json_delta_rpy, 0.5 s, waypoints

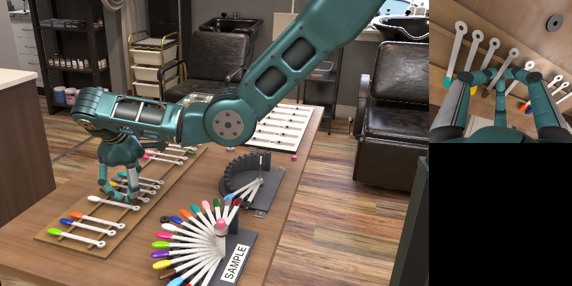R 542 -74 923, 0 -1 -100, 20 98 -1, 12, tips 0 -16 152, 12 7 151, -12 7 151. Base. Camera 208 641 1401, 16 -90 -42, -98 -18 0

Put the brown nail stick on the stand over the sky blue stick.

{"arm": {"position": {"x": -2.9, "y": -0.2, "z": 12.0}, "rotation": {"roll": 0.4, "pitch": 0.5, "yaw": 0.9}, "grip": 0.00, "thumb": {"thumb_x": 0.0, "thumb_y": 8.8, "thumb_z": -4.0}, "index": {"index_x": -6.7, "index_y": -3.6, "index_z": -2.7}, "middle": {"middle_x": 6.6, "middle_y": -4.5, "middle_z": -3.6}}, "base": {"forward": -0.2, "left": 0.0, "turn_left": 0.0}}
